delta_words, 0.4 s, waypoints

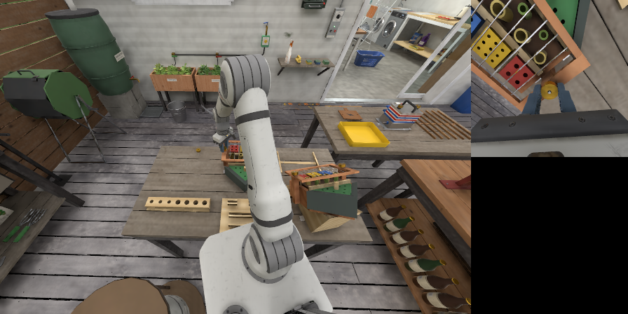R -63 640 607, 0 100 0, -60 0 -80, 27. Base. Head -17 50. Camera 789, 0 76 65, 100 0 0

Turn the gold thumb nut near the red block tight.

R right 0 ccw 1 open 15
